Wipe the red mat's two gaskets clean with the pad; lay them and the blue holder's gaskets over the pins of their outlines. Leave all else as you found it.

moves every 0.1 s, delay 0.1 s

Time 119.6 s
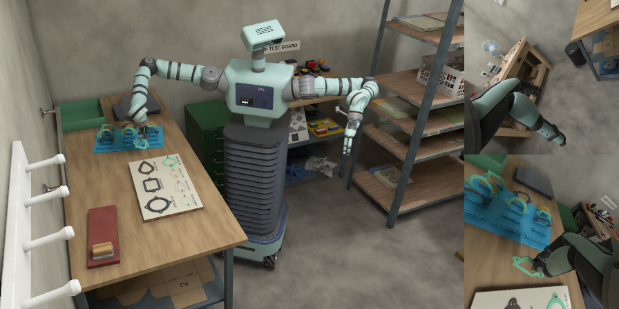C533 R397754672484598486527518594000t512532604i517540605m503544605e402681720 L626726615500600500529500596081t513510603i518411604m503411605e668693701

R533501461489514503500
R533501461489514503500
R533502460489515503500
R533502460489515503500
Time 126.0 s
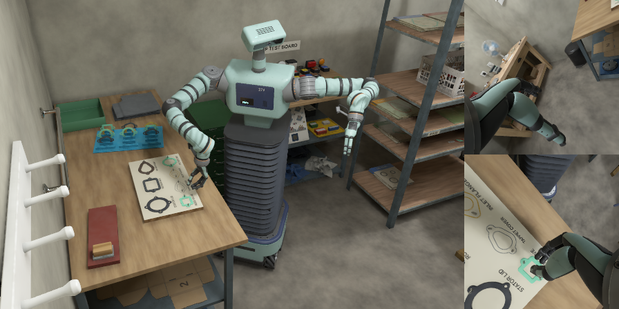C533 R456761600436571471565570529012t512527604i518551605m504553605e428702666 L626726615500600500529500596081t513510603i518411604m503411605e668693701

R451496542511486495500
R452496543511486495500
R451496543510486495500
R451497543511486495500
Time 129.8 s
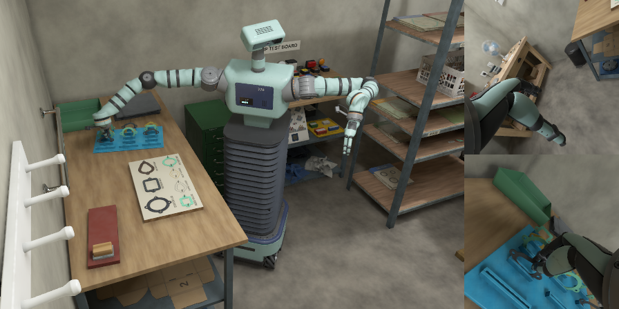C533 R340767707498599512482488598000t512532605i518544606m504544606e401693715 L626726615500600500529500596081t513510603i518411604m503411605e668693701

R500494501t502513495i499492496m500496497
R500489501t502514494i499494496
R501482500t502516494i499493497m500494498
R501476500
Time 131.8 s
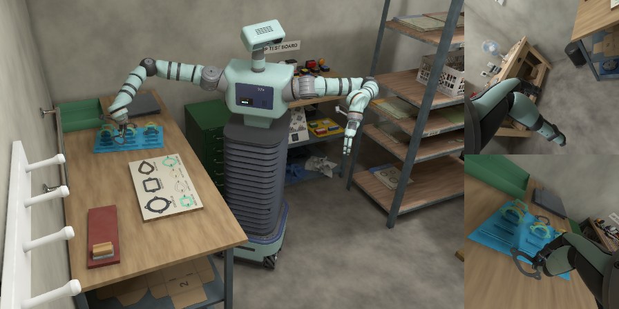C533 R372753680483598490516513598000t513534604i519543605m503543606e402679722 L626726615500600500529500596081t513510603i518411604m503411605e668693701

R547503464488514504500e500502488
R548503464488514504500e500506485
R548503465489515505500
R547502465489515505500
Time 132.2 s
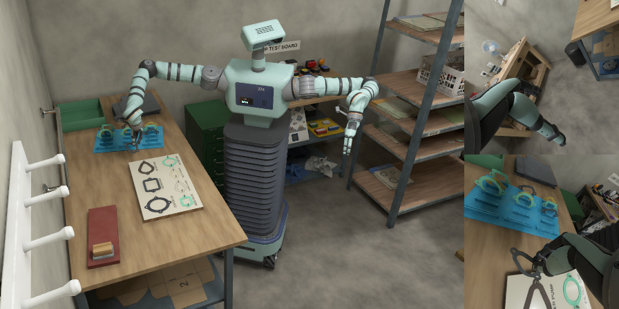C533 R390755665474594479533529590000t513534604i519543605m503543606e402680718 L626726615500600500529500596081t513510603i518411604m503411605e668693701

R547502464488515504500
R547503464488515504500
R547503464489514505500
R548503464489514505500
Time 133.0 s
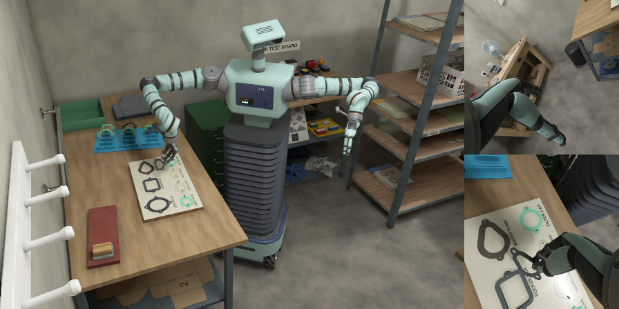C533 R431758629445577469559563552000t513534604i519543605m503543606e410693687 L626726615500600500529500596081t513510603i518411604m503411605e668693701

R544504467489514505500
R539509471491511504500
R531514477493508503500
R519516486495505501500
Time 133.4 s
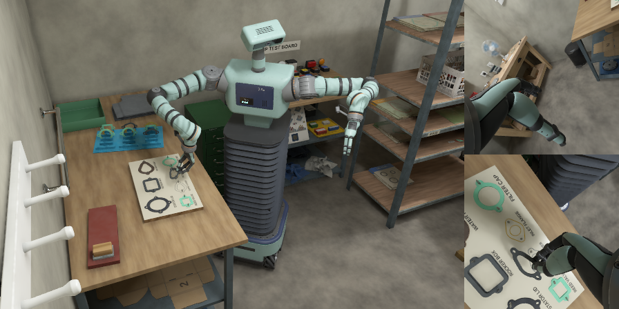C533 R447760616434569470561572533000t513534604i519543605m503542605e418698674 L626726615500600500529500596081t513510603i518411604m503411605e668693701

R508516494497502500500
R502510499
hold
R499499501
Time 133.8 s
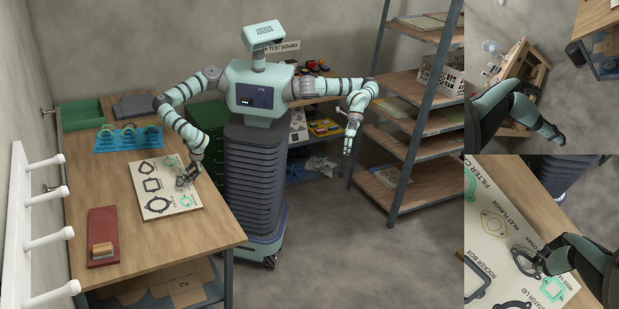C533 R452766612432567471562574526000t513534604i519543605m503542605e423704670 L626726615500600500529500596081t513510603i518411604m503411605e668693701

hold
R499499500
R499503500500501500500
R499507500500502500500
R499509500
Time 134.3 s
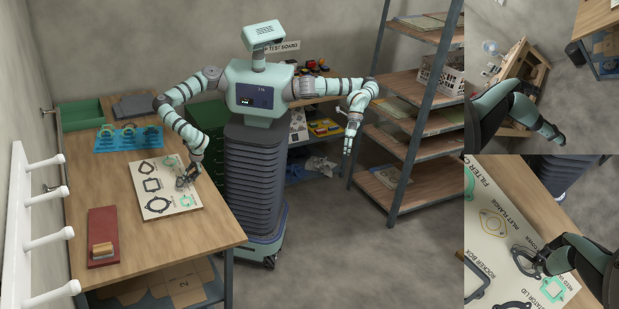C533 R452768611432567471562574526000t513534604i519543605m503542605e424705670 L626726615500600500529500596081t513510603i518411604m503411605e668693701

R500510501
R501509502
R501507502
hold
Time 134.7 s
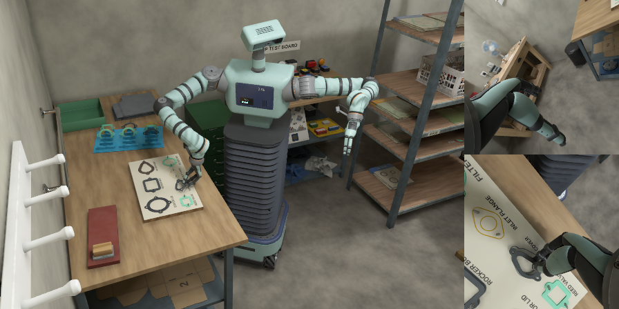C533 R452772611431567472562574525000t513534604i519543605m503543605e425707669 L626726615500600500529500596081t513510603i518411604m503411605e668693701

hold
hold
Rt500497499i500503500m500504500
Rt500498499
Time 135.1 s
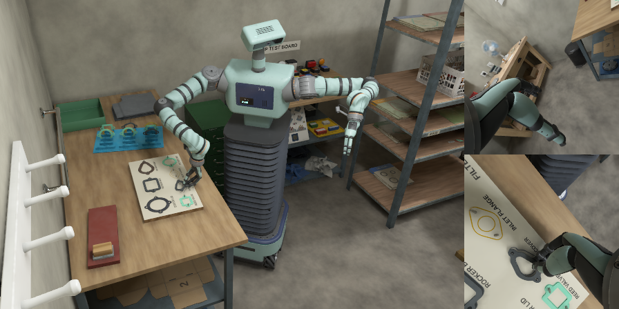C533 R453773611431567472562574525000t513534604i519543605m503543606e425708669 L626726615500600500529500596081t513510603i518411604m503411605e668693701

Rt501498499i500503501
Rt501496499i500504500m500503500
R500499501t500494500i500502500m500503501
Rt498495501i500500499
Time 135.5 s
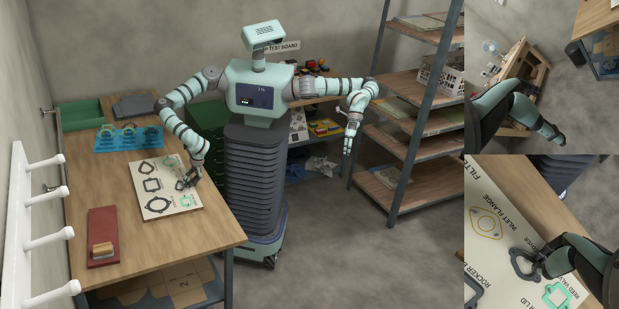C533 R452773611431567472562574525003t513530603i519547606m503546605e425708669 L626726615500600500529500596081t513510603i518411604m503411605e668693701

Ri500499500
Ri500498500m499502502
Rm499500501
Ri500499500
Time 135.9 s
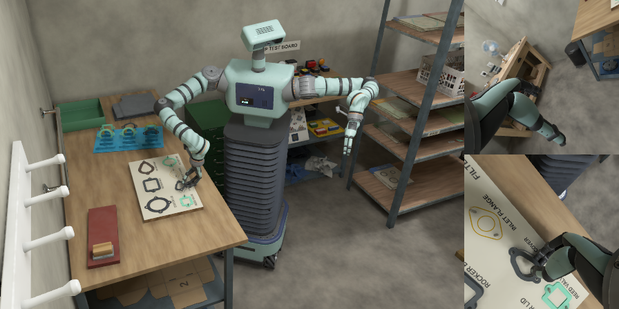C533 R453773611432567472562574525007t511526604i519546605m503546606e425708669 L626726615500600500529500596081t513510603i518411604m503411605e668693701

hold
hold
R502497502t501501501i499506500m501507499
R506494504m501508499
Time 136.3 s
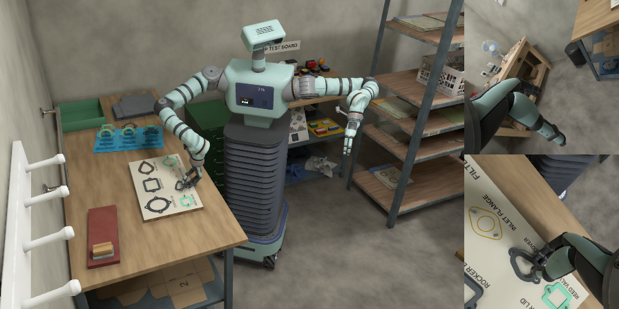C533 R453773611432567472562574525007t511526604i519546605m502546606e425708669 L626726615500600500529500596081t513510603i518411604m503411605e668693701

R511487506t501501500m501506499
R511481509501500500500
R498475520503496498500m500500501
R484472532506492497500m500499500
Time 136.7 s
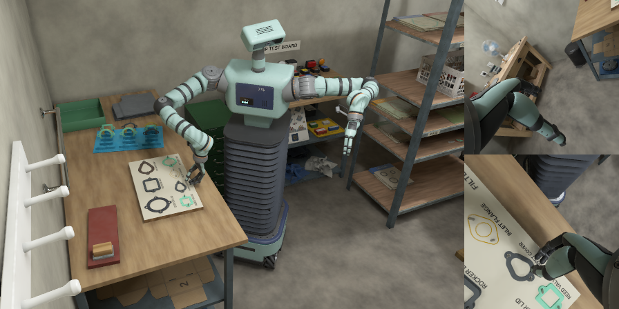C533 R457767614432568471562574527012t512527604i518552605m504553605e423703671 L626726615500600500529500596081t513510603i518411604m503411605e668693701

R476480541509489496500m500499500
R473489545511487495500
R473494545511486494500
R473496545511486494500
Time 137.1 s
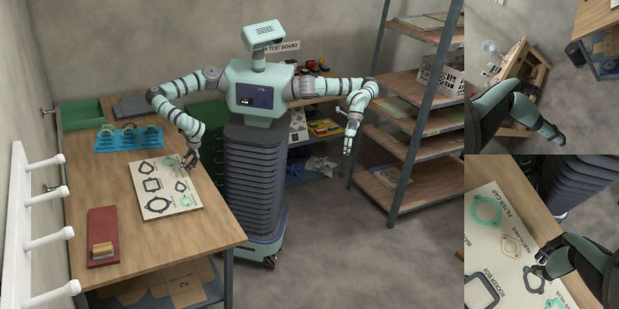C533 R449760630441575469561566544011t512527604i518552605m503552605e413697681 L626726615500600500529500596081t513510603i518411604m503411605e668693701

R473497545512486494500
R473497545512486495500
R473497545511486495500
R473497545511486494500
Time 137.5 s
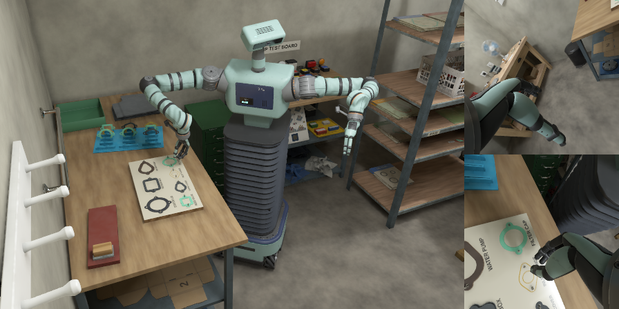C533 R437759652456585471552551569011t512527604i518552605m503552605e403689703 L626726615500600500529500596081t513510603i518411604m503411605e668693701

R473497545511486494500
R473497545511486495500
R474497545512486495500
R474497544512485495500
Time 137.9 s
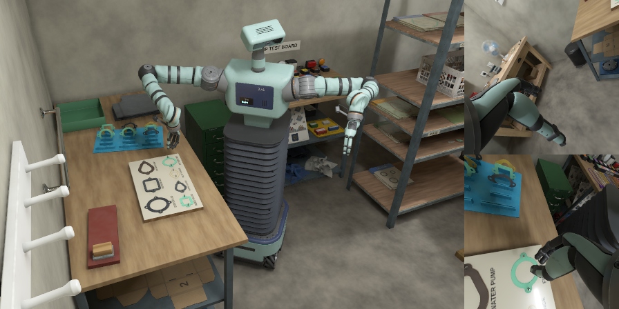C533 R427758671470592477540534585011t512527604i518552605m503552605e402681720 L626726615500600500529500596081t513510603i518411604m503411605e668693701

R473498544511485495500
R473498545511486495500
R474497544511486495500
R474497544512486495500
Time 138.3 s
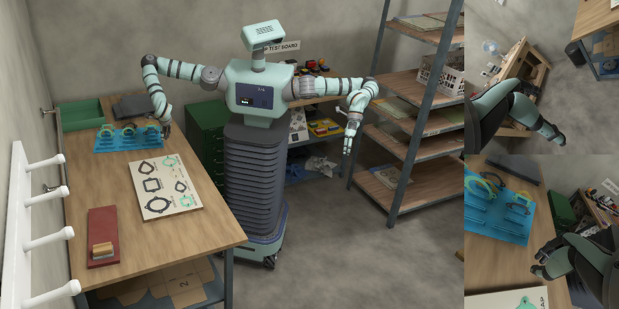C533 R416758691482597487522517596011t512527604i518552605m503552605e404674734 L626726615500600500529500596081t513510603i518411604m503411605e668693701

R474497544512485495500
R474498544511485495500
R475499544511486495500
R475500543511487495500
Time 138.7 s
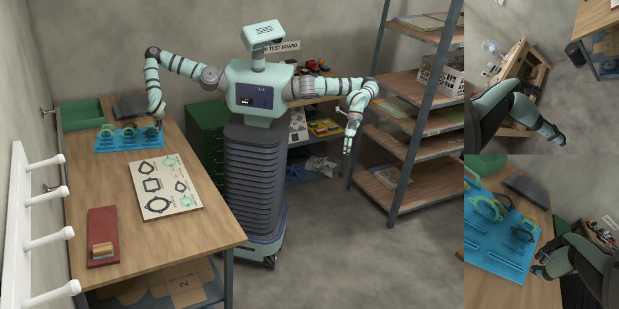C533 R406757710492600500500500600011t512527604i518552605m503552605e408669744 L626726615500600500529500596081t513510603i518411604m503411605e668693701

R478505538509489496500
R482509532507491497500
R487513522504494498500
R493514513502497499500
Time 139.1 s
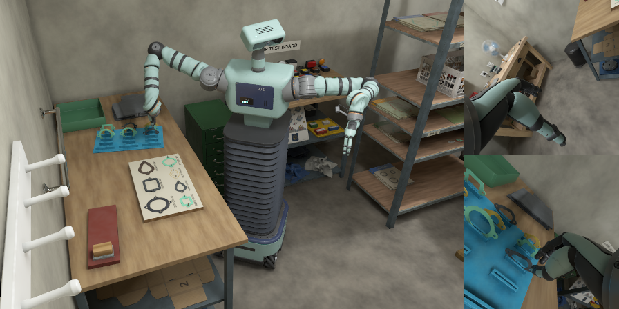C533 R398761726498599511485489598011t512527604i518552605m503552605e409667746 L626726615500600500529500596081t513510603i518411604m503411605e668693701

R497508506
hold
hold
hold
hold
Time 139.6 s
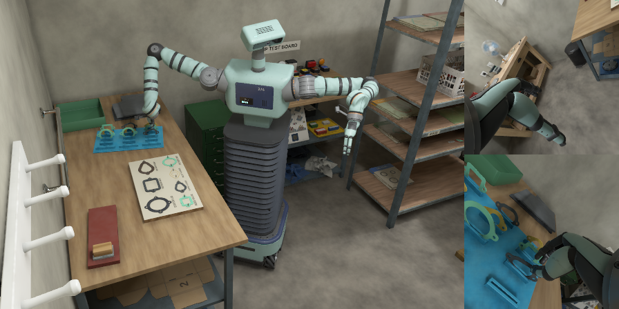C533 R397764728498599512483488598011t512527604i518552605m503552605e409668745 L626726615500600500529500596081t513510603i518411604m503411605e668693701

hold
R501499500
hold
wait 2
R501505501500500501500t500504500i500494500m500495500
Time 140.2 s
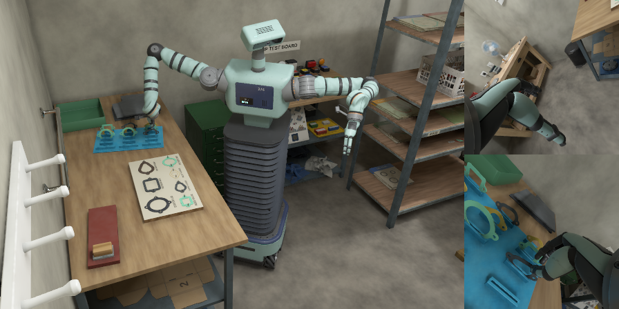C533 R397764728498599512483488598011t512527604i518552605m503552605e409668745 L626726615500600500529500596081t513510603i518411604m503411605e668693701

R501511501500499501500
R500508501i500494500m500495500
Rt500504500i500494499m500495500
Rm500495500
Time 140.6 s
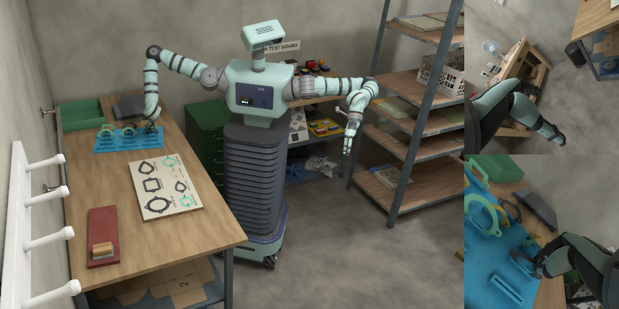C533 R397768728498599512482488598001t513531604i518545606m503546605e408670744 L626726615500600500529500596081t513510603i518411604m503411605e668693701

Rt500504500i500496500
Rt500502499i500498499m500500499
R500498501t501507497i499495498m500499498
R500494501t502512495i499492496m500497498
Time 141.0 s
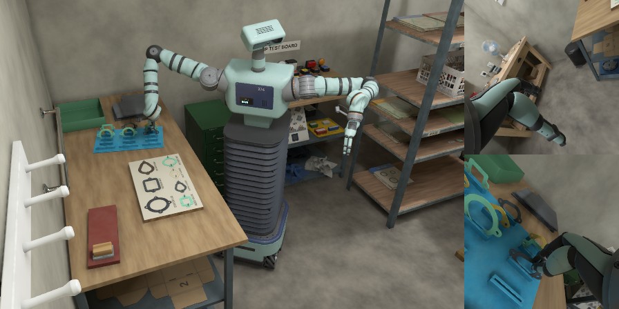C533 R397767728498599512482488598000t512532605i518543605m503544605e408670744 L626726615500600500529500596081t513510603i518411604m503411605e668693701

R501489500t502513495
R501482500e506493510
R500477501t501511496e508491514
R500469501m501496498
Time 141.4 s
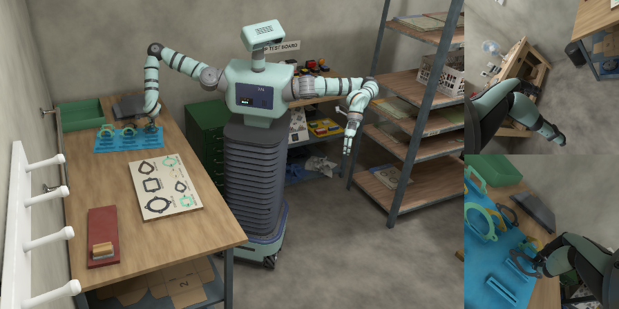C533 R397760727497599512482488598000t513534604i517543605m503544605e410667748 L626726615500600500529500596081t513510603i518411604m503411605e668693701

R501465501
R501477502
hold
hold
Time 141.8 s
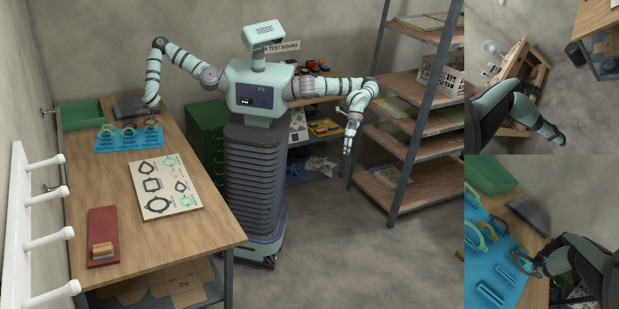C533 R397751728497599512482488598000t513534604i517543605m504544605e414662752 L626726615500600500529500596081t513510603i518411604m503411605e668693701

R499499500
R501499498500501500500
R507499488498504501500
R513500476495507503500
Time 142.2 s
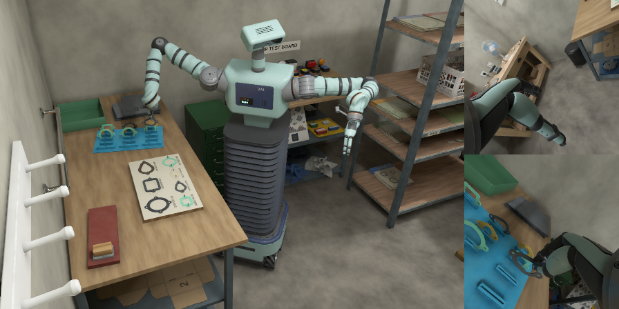C533 R398751725497599511485489598000t513534604i517543605m504544605e413663751 L626726615500600500529500596081t513510603i518411604m503411605e668693701

R518501467492511504500
R520502462490513505500
R521502460490514505500
R522501460490514505500
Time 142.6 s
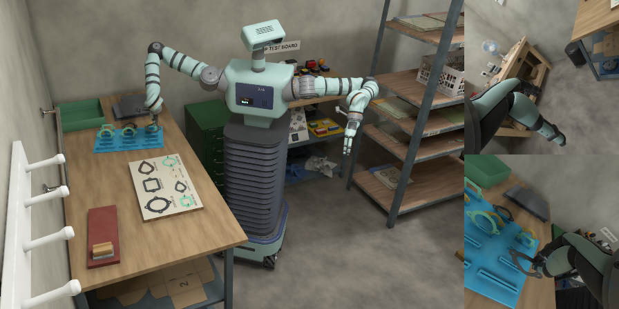C533 R406752708490600499504501600000t513534604i517543605m504544605e408668744 L626726615500600500529500596081t513510603i518411604m503411605e668693701

R522501460490514505500
R522502460489514504500
R522502460489514504500
R522502460489514505500
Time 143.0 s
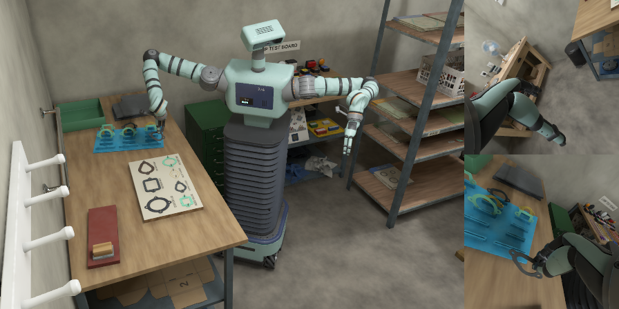C533 R415754690481597488524517596000t513534604i517543605m504544605e404674733 L626726615500600500529500596081t513510603i518411604m503411605e668693701

R522502460489514505500
R521502460490514505500e497511468
R521502460490514505500
R522502460489514505500
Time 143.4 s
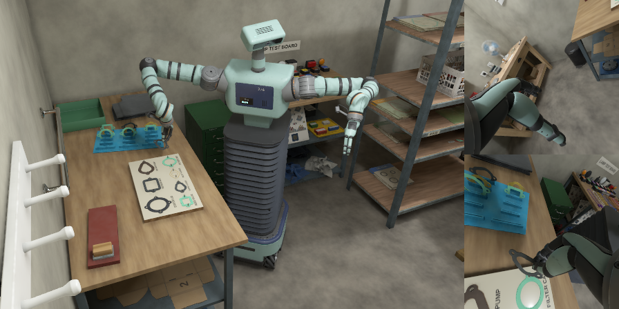C533 R422755673470593480540531586000t513534604i517543605m504544605e402679723 L626726615500600500529500596081t513510603i518411604m503411605e668693701

R522502460489514505500
R522502460489514505500
R522503460489514505500
R522502459489514504500
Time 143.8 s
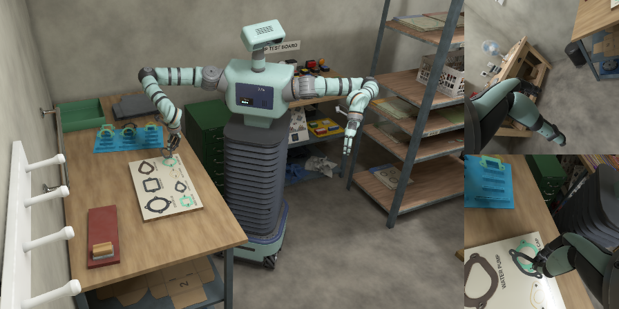C533 R433756652456586474555549568000t513534604i517543605m504544605e404687704 L626726615500600500529500596081t513510603i518411604m503411605e668693701

R521502459489513505500
R521502459489513505500
R521503460489514505500
R521503460489514505500
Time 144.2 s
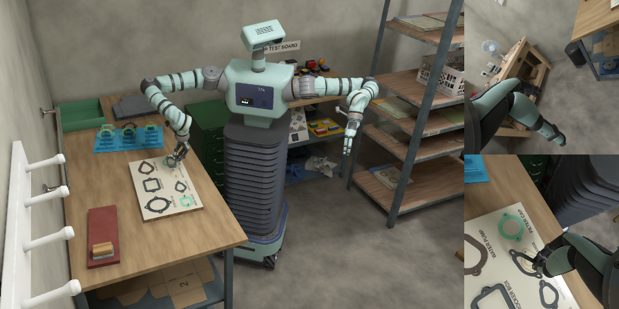C533 R440757636445579472562561550000t513534604i517543605m504544605e408692692 L626726615500600500529500596081t513510603i518411604m503411605e668693701

R521503460489513505500
R520504462490513505500
R517509467492511504500
R513514473493508503500
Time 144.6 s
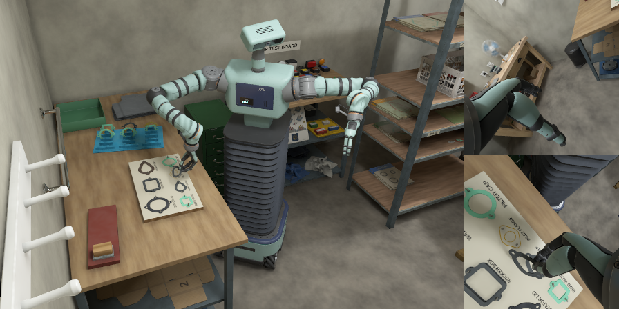C533 R449759618434570474565571527000t513534604i517543605m504544605e417697676 L626726615500600500529500596081t513510603i518411604m503411605e668693701

R508516483495504502500
R503516492497501501500
R500509498
R499502501
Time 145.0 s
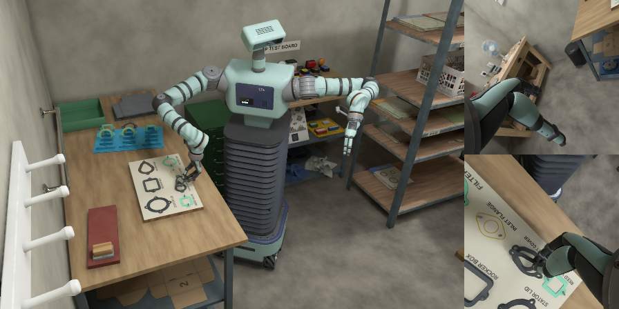C533 R452766611430567474564574519000t513534604i517543605m504544605e424703670 L626726615500600500529500596081t513510603i518411604m503411605e668693701

R499499502500500500500
hold
R499500501
R499503501501499500500
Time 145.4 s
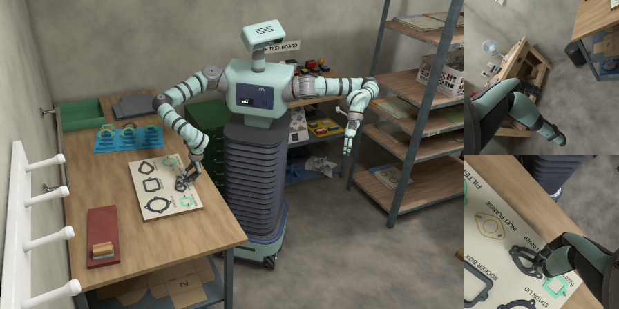C533 R452766611430567475564574520000t513534604i517543605m504544605e424703670 L626726615500600500529500596081t513510603i518411604m503411605e668693701

R499507501502499500500
R500509501
R501510501t502511496
R501510502
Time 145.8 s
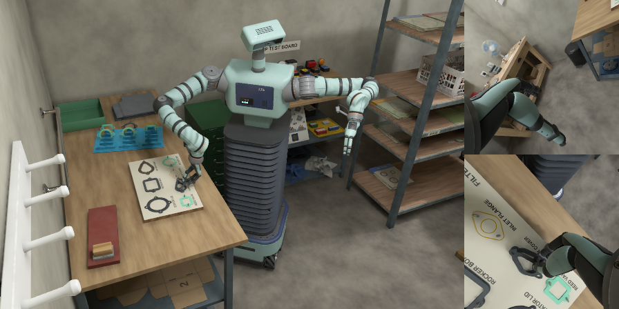C533 R452771611430568475564574522000t513534604i517543605m504544605e425706669 L626726615500600500529500596081t513510603i518411604m503411605e668693701

R500508502
R500504501
hold
hold
